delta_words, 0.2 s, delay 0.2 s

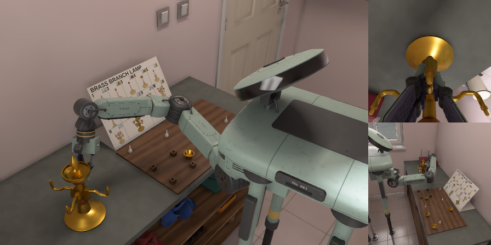R -337 941 949, -5 93 -37, 99 0 -13, 9. Base. Camera 1903, 1 59 81, 100 -2 0

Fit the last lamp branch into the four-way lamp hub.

R down 6 away 1 tipaway 0 close 9 B500500500
